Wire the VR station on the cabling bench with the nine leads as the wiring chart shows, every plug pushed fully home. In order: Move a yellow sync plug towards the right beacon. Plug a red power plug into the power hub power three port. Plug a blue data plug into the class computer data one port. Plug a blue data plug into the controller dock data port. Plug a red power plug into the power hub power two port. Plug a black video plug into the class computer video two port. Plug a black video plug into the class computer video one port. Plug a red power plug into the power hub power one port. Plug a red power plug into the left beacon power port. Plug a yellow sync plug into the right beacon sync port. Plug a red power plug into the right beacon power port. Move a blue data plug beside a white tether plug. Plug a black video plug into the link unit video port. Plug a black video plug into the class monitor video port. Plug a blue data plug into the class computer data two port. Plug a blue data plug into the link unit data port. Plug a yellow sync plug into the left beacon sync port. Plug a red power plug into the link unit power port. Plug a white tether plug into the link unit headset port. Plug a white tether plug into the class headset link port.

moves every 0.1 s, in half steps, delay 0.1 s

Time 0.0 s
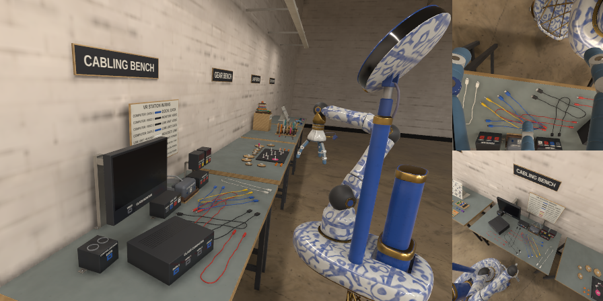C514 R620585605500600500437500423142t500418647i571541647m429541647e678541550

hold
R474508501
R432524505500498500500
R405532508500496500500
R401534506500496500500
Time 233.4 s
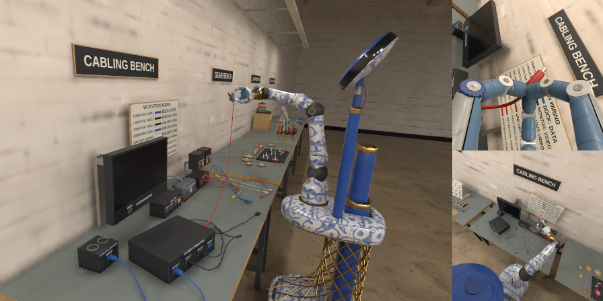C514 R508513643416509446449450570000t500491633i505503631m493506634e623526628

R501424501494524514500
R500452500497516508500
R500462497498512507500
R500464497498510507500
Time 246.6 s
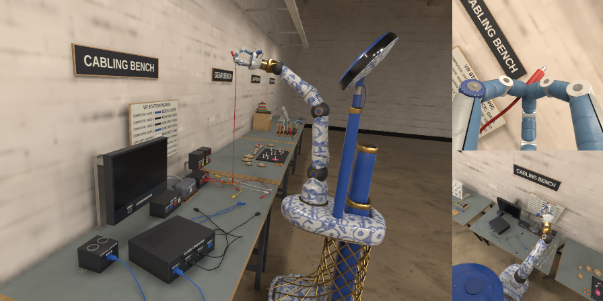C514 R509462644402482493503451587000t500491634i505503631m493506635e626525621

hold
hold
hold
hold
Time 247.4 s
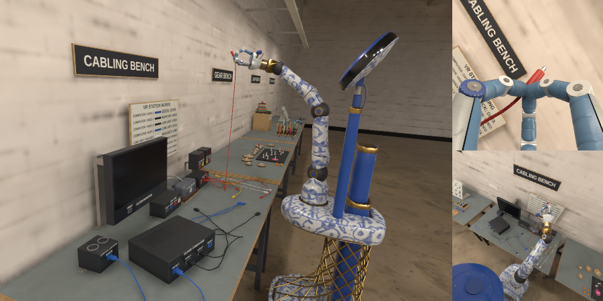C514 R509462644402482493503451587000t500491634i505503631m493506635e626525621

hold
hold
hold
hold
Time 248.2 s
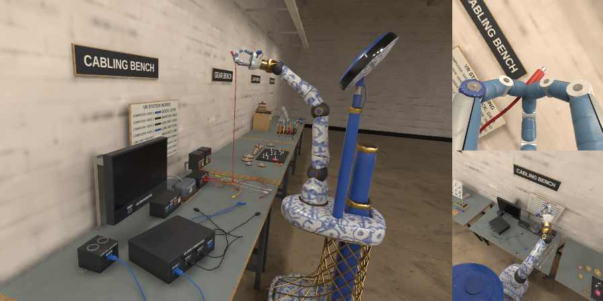C514 R509462644402482493503451587000t500491634i505503631m493506635e626525621

hold
hold
hold
hold
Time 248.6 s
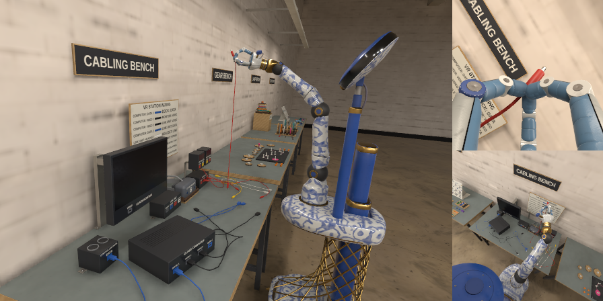C514 R509462644402482493503451587000t500491634i505503631m493506635e626525621

hold
hold
hold
hold
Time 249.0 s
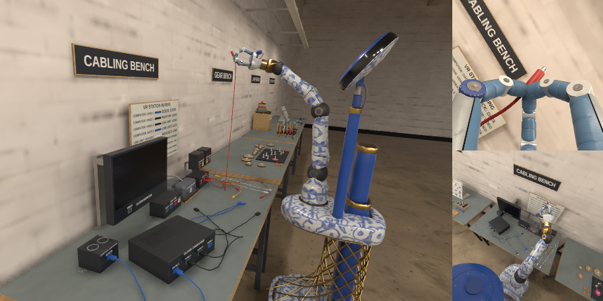C514 R509462644402482493503451587000t500491634i505503631m493506635e626525621

hold
hold
hold
hold
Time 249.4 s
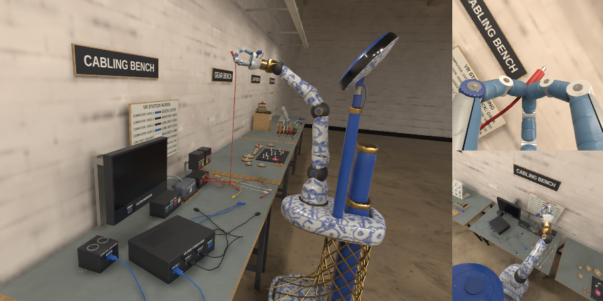C514 R509462644402482493503451587000t500491634i505503631m493506635e626525621

hold
hold
hold
hold
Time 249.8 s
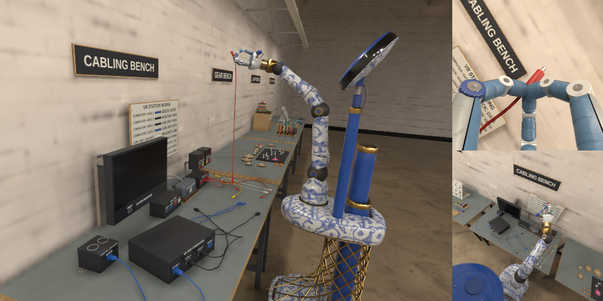C514 R509462644402482493503451587000t500491634i505503631m493506635e626525621

hold
hold
hold
hold
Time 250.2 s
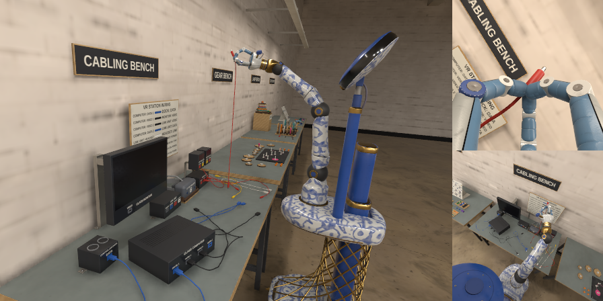C514 R509462644402482493503451587000t500491634i505503631m493506635e626525621

R491502502499508499500
R484504506499514499500
R481506506500516497500
R483506508500518497500
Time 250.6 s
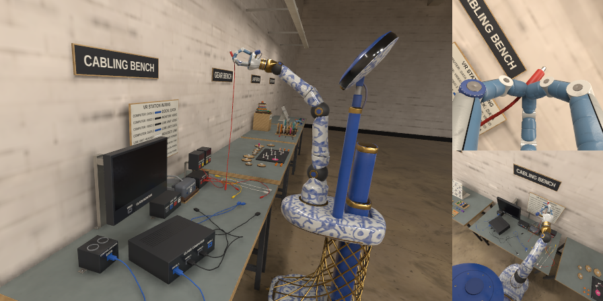C514 R507462645402482498507451587000t500491634i505503631m493506635e626525621

R483504508500518497500t500519484i480488480m524484474
R484504506500518497500
R483506508497518497500i481489481m523485475
R483504508499518499500
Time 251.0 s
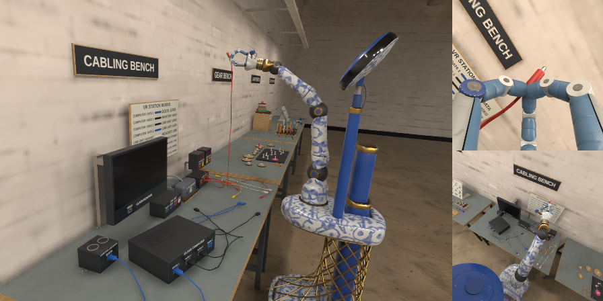C514 R503464647402485511517451585000t500491634i505503631m493506635e624526622

R483504508500518497500
R484504506500518497500
R483506508500518497500
R483506508500518497500
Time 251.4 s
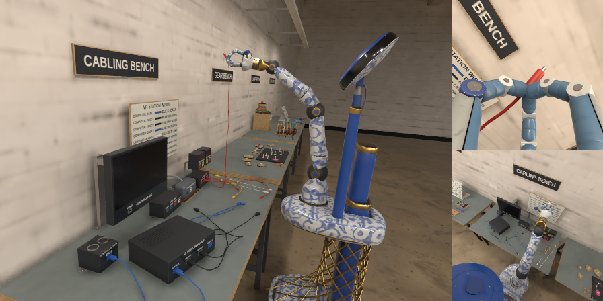C514 R499465649404487524527451583000t500491634i505503631m493506635e620526622

R481504509499518499500
R484502509499520499500
R481504509500518497500
R483508508501516499500i480488479m524484473
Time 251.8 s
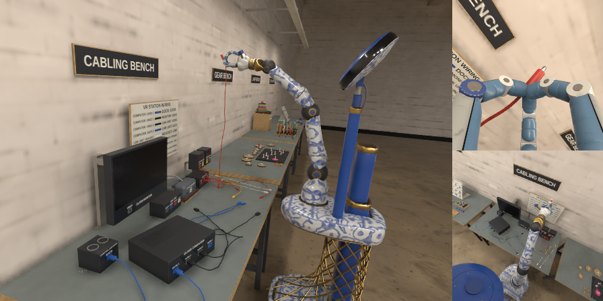C514 R495466651408489537537451579000t500491634i505503631m493506635e613528623

R484530501499512499500i481489481m523484475
R484552491497504494500
R479570476495500491500
R468582461493498490500t500520482i479488478m525483471
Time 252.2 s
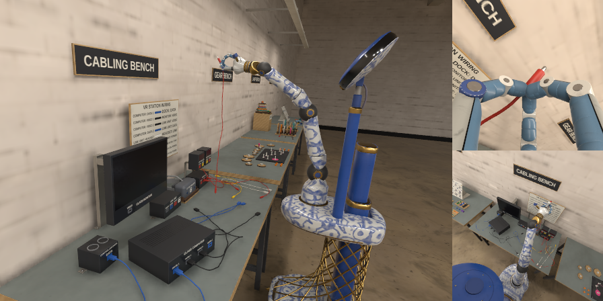C514 R491473651411492544542450576000t500491634i505503631m493506635e611528621

R459578443494498487500t500519483i480488479m524484473
R457570431494498487500t500521481i478487476m526483469
R462568424494498487500i478487477m526483470
R473566422492498488500t500518484i481489481m523484475
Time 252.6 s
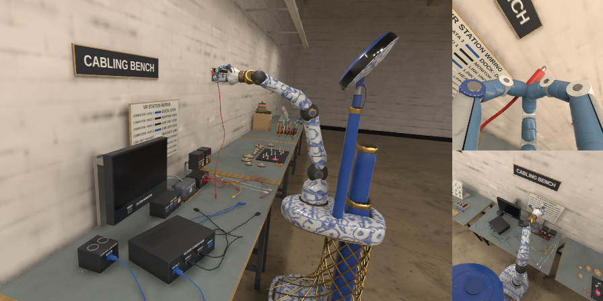C514 R483490639410501543537450578000t500491634i505503631m493506635e611528619

R493572426492498488500
R513576434494498487500
R537578448494498487500t500519483i480488479m524484473
R551582465494498487500t500521481i478487476m526483469
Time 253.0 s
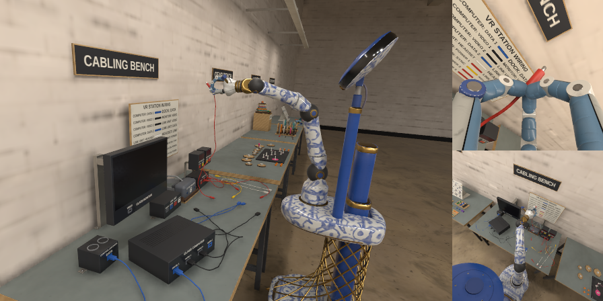C514 R481506623410511542531451581000t500491634i505503631m493506635e612528616

R563582486494500487500t500523479i476486473m528482466
R568580506494500487500t500524478i475486471m529481464
R564578526492498485500m529481463
R556578541492498485500
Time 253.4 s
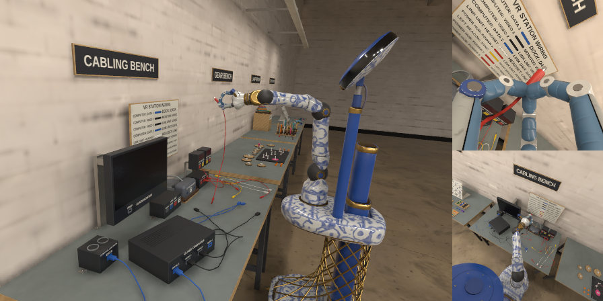C514 R496527620411521540526452584000t500491634i505503631m493507635e632525616

R545580553492500485500
R538582560492500485500
R527584560494498487500
R518586559494498487500
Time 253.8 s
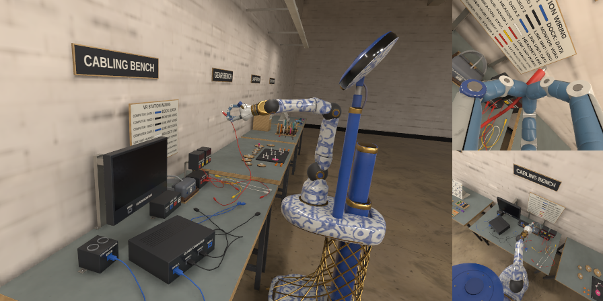C514 R505543630413530538521454586000t500492634i505503631m493507635e641525616

R512588559494500487500
R508588560494500487500
R504588558494498487500t500523479i476486473m528481466
R500590559494498487500t500521482i478487477m526482470
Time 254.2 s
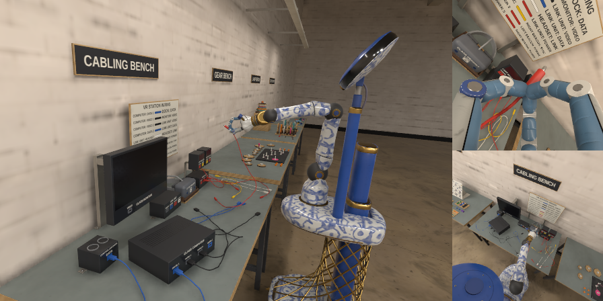C514 R508565645416541535516456589000t500492634i505503631m493507635e640525617

R495592561494500487500t500519483i480488480m524483473
R490590558494498487500t500518484i481489481m523484474
R486590556495498488500t500520483i479488479m524483473
R481590554495498488500
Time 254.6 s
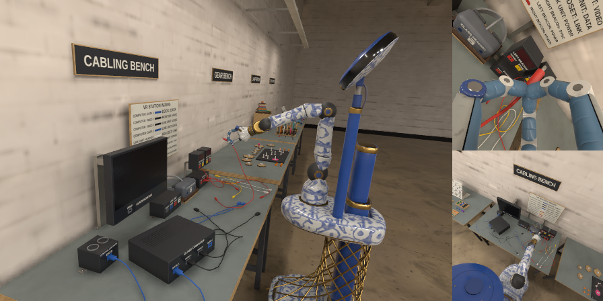C514 R507583656419549532511459590000t500492634i505503631m493507635e633525619

R475590552495498488500t500521481i477487476m526482469
R468590548495500488500t500523478i475486472m528481465
R465590542495500488500t500524477i474485470m529481463
R464592535495498488500
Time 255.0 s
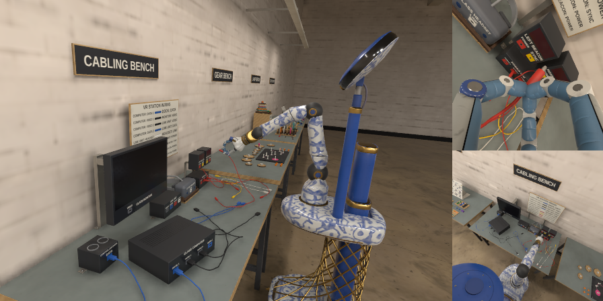C514 R500606669424559529506462592000t500492634i505503631m493507635e611528625

R472596528495498488500e414532515
R482600519495498488500
R490602507495498488500
R494604505495500488500
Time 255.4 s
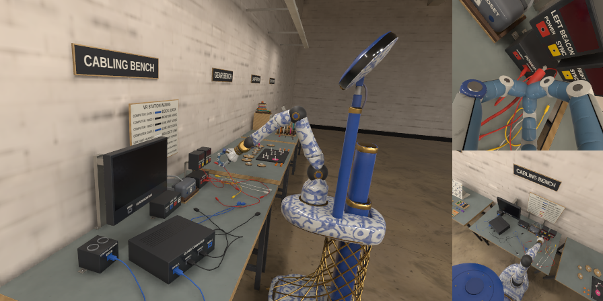C514 R495625674429566525501465594000t500492634i505503631m493507635e597534628

R493604504495500488500
R486600505496498490500e427552506
R471584513496498490500e439552522
R460562515496498490500
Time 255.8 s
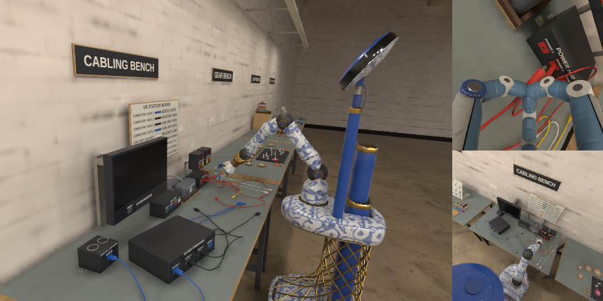C514 R493649675435573522498469595000t500492634i505503631m493507635e580544629

R460538515
R468518512
R481506506500500500500
Rt500523479i476486473m528481466
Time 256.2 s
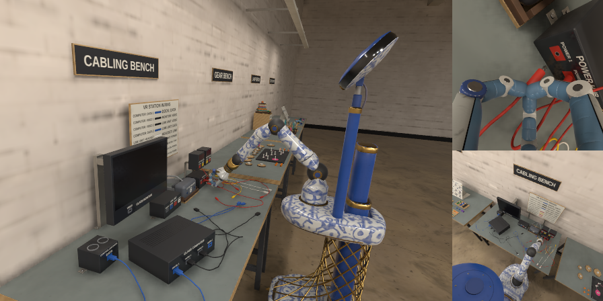C514 R485659678438576521495470595000t500492634i505503631m493507635e574553638

Rt500520483i479488479m525483472
Rt500518484i480488481m523484474
R499502499
R497514497496502496500
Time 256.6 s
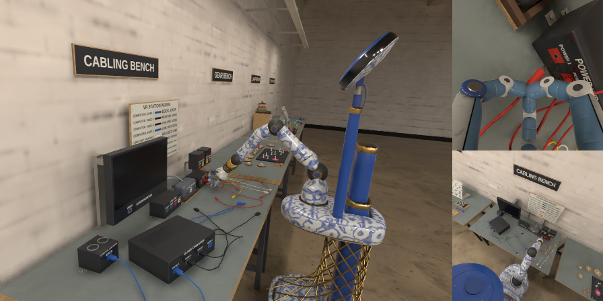C514 R484659678438576521495470595000t500492634i505503631m493507635e574553639

R490504504492506494500
R484490512492510497500t500520483i479488479m524483473
R484486512492508497500t500522480i477487475m526482468
R484496503493504498500t500521481i477487476m526482469e514524552
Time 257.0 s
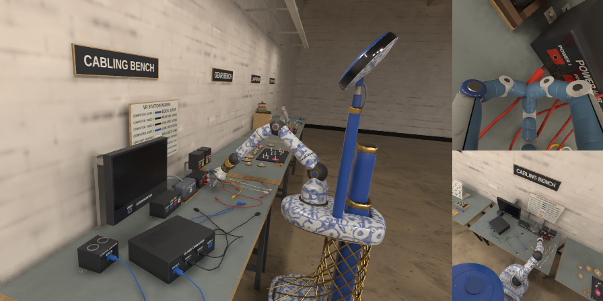C514 R482660679442579520499475597000t500492634i505503632m494507635e579556655

R487498506t500519484i480488480m523484474
R493498504
hold
hold
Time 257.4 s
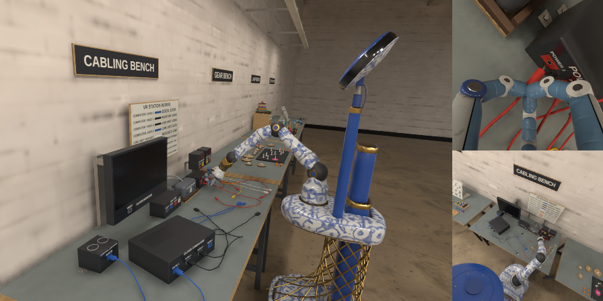C514 R479659680443580519501478597000t500492634i505503632m493507635e580560662

R496500504497502497500
R491502505496504496500
R490502507496504498500
R488498505
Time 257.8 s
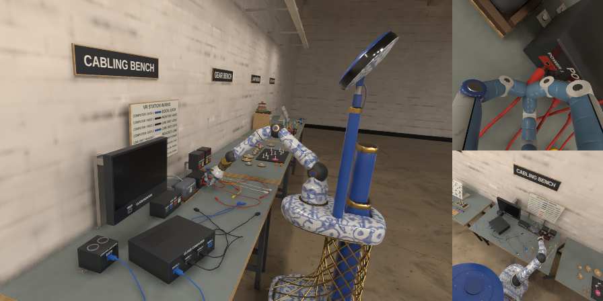C514 R479660680445581518502479598000t500492634i505503632m493507635e580562664

R491500502
R491500502t500520483i479488479m524483473
R491500502t500522480i477487475m526482468
Rt500523478i475486472m528481465
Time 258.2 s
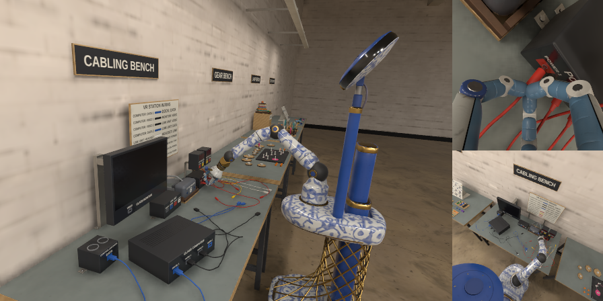C514 R477659681445582518503480598000t500492634i505503632m493507635e580564665

Rt500524477i474485470m529480463
Rm529480462
R494500503
R490500504
R486498505
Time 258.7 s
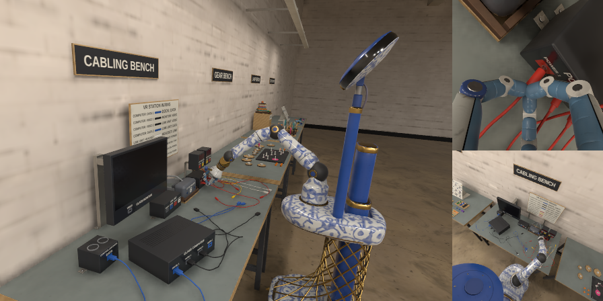C514 R477660681445582518503480598000t500492634i505503631m493507635e580564665

R484498506
R481500506
R487502504500500500500
hold
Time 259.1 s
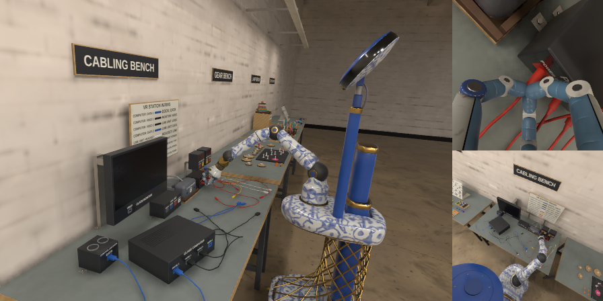C514 R475659681445582518503480598000t500492634i504503631m493507635e579565666

hold
R496500501
R503500500
R504500499
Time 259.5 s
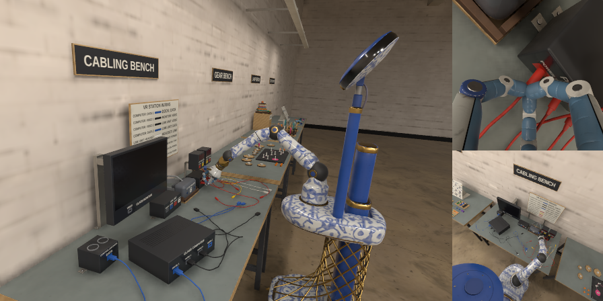C514 R476659681445582518503480598000t500492634i505503632m493507635e579565665

Rt500523478i476486472m528481465
Ri475485471m528481464
Rt500524477i474485470m529480462
hold
Rm529480463
R500500500t500518483i480489479m523484472
R497500503t500503493i496498493m507493488
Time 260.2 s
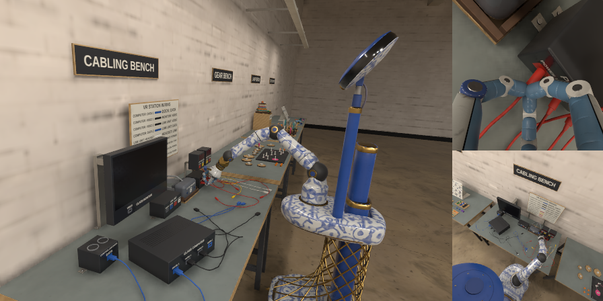C514 R476659681445582518503480598000t500492634i505503632m494507635e579564665

Rt500490499i510506500m492502496
R501496499t500488500i513508502m489503498
R516476494t500488501m490504501
R530456489t500495500
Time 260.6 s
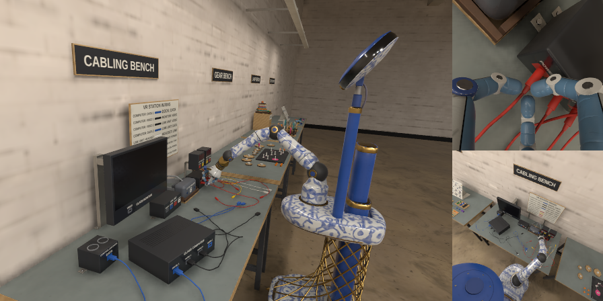C514 R476659681445582518503480598017t500482633i514508632m486508632e579565665

R543450485t500500499
R551456481
R548472481e537460488
R539490487
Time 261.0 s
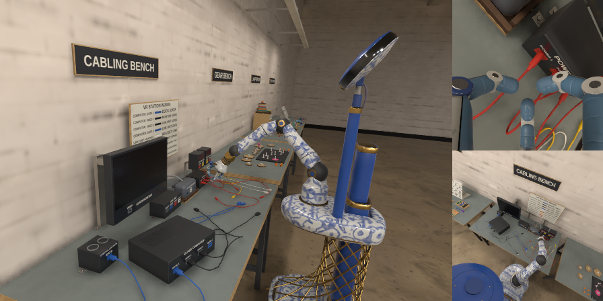C514 R485649678445581518503480598025t500480632i518510633m483510633e587554662

R523500493
hold
hold
hold
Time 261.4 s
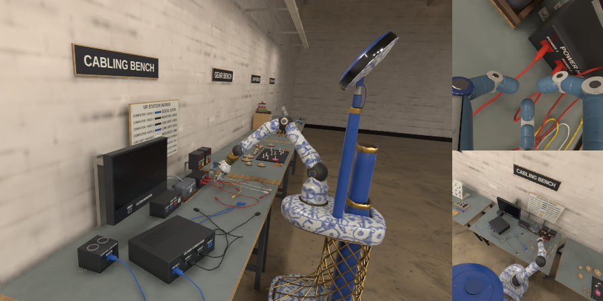C514 R490648677445581518503480598024t500480632i518510633m483510633e591550660

B500499500
B500495500
B500486500
B500475500
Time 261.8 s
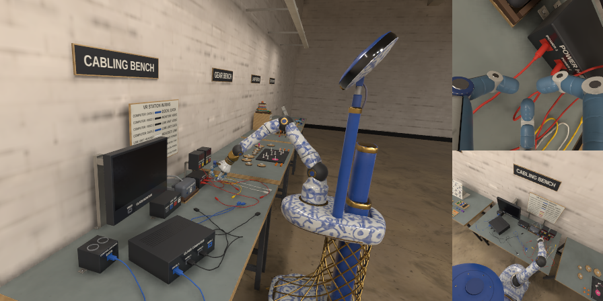C514 R490648678445582518503480598024t500480632i518510633m483510633e591550661

B501466500
B501459499
B501452499
B500448500
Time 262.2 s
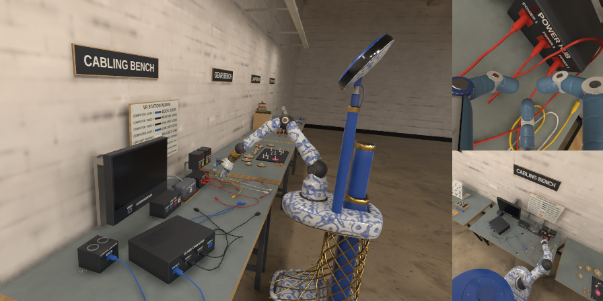C514 R495648694445582518503480598024t500480632i518510633m483510633e595550675

B500447500
B501448499
B501450499
R500500500 B501455500
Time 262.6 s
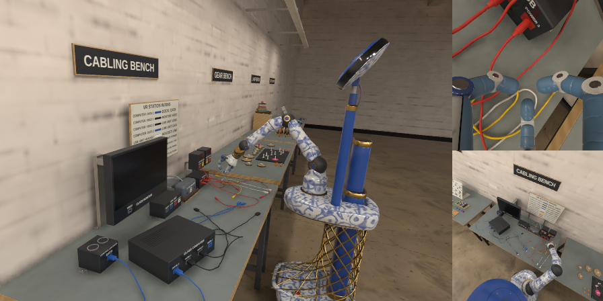C514 R502648716445582518503480598024t500480632i518510633m483510633e602550697

B501463500
B500472500
B500482500
B500492500
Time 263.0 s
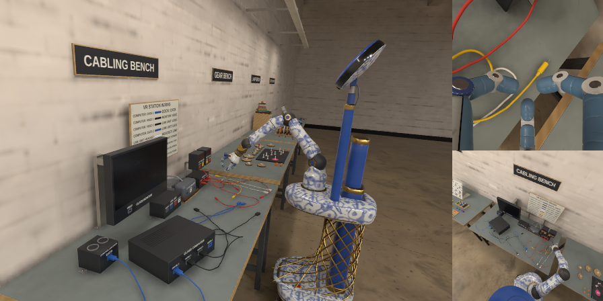C514 R507648730445582518503480598024t500480632i518510633m483510633e607550713

hold
hold
hold
hold
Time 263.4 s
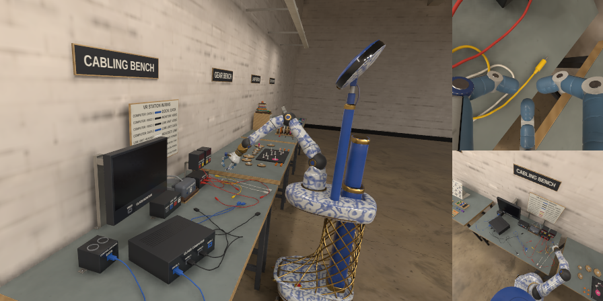C514 R507648731445582518503480598024t500480632i518510633m483510633e608550715

hold
R512480495
R523456493
R535438488
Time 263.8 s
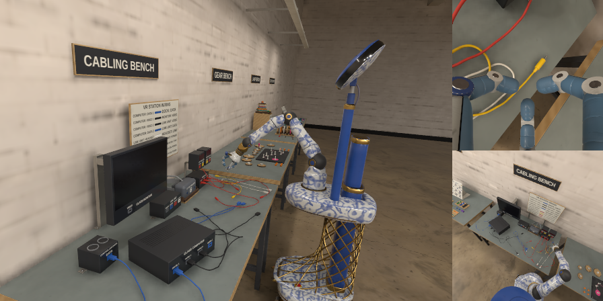C514 R509645731445582518503480598024t500480632i518510633m483510633e609549714

R539428487
R537430488
R532440488
R525454491e540482494
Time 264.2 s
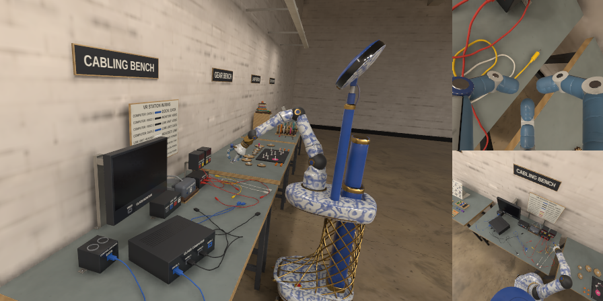C514 R517630728445581519503480598024t500480632i518510633m483510633e621540710

R516468494
R509484498
hold
hold
